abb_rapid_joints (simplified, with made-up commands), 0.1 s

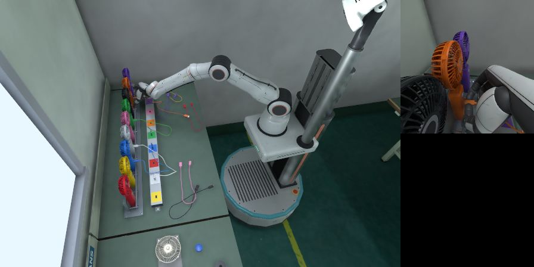R joints 27 57 67 116 -33 -25, 816 -472 63, 61 -13 -78, -19 -98 2, 0, tips 20 54 152, 26 80 155, 9 64 89, -15 62 79, -32 59 72. Torso joints 479. Base. Camera 669 787 1137, -15 -62 -77, -97 24 -1
MoveAbsJ [26.6,56.9,67.3,115.6,-32.8,-25.5], v10, fine, tool0;
g_MoveTo 0.0;
Set_thumb [20.1,54.3,152.4];
Set_index [25.9,80.5,155.3];
Set_middle [8.8,64.0,88.9];
Set_ring [-14.8,61.6,78.9];
Set_little [-31.7,59.4,72.0];
Set_torso [479.5];
Set_base [0.0,0.0,0.0];

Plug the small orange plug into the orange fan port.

MoveAbsJ [26.2,58.0,65.0,117.9,-33.4,-27.7], v100, fine, tool0;
Set_thumb [28.8,77.8,140.3];
Set_index [30.8,57.6,141.8];
Set_middle [8.8,64.0,88.3];
Set_ring [-14.2,62.2,77.8];
Set_little [-31.4,59.1,72.5];
Set_base [0.1,0.1,0.0];
